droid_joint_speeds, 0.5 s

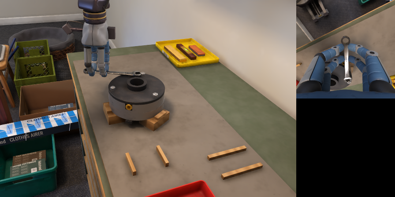R joints -37 21 102 0 57 -31, 734 312 113, 0 0 -100, 39 92 0, 7, tips 18 -10 146, 18 13 145, -18 13 146, -18 -10 146. Torso joints 293. Base. Camera 617 -377 483, 31 77 -56, 94 -35 4

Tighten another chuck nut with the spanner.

[0.03, 0.03, -0.04, 0.00, 0.01, -0.03, 1.00, 0.000, 0.000, 0.000, 0.000, 0.000, 0.000, 0.000, 0.000, 0.000, 0.000, 0.000, 0.000, 0.000, 0.000, 0.000, 0.000]
